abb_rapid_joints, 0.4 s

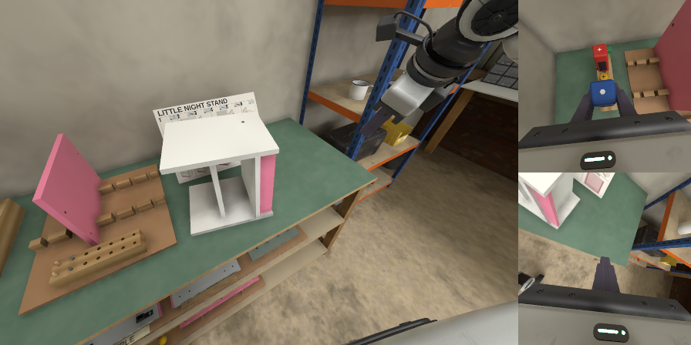R joints 92 72 -62 121 80 -103 13, 458 -363 357, 46 -14 -88, 42 -84 35, 0. L joints 69 79 -60 65 83 -63 -1, 545 683 242, 54 15 -83, 27 -96 0, 42. Torso joints 391. Base. Head -15 43. Camera 150 -21 585, 70 -19 -69, -26 -97 0
T_ROB_R: MoveAbsJ [92.3,72.2,-61.8,120.8,79.9,-102.8,13.4], vmax, fine, tool0;
T_ROB_R: g_MoveTo 0.0;
T_ROB_L: MoveAbsJ [69.4,79.2,-59.6,64.7,82.5,-63.1,-0.6], vmax, fine, tool0;
T_ROB_L: g_MoveTo 41.6;
Set_torso [391.5];
Set_base [0.0,0.0,0.0];
Set_head [-14.9,43.4];

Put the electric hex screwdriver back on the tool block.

T_ROB_R: MoveAbsJ [92.3,72.3,-61.8,120.9,80.0,-102.7,13.4], vmax, fine, tool0;
T_ROB_L: MoveAbsJ [68.5,78.8,-59.8,64.0,82.9,-62.6,-0.8], vmax, fine, tool0;
T_ROB_L: g_MoveTo 31.7;
Set_base [0.0,-0.1,0.0];
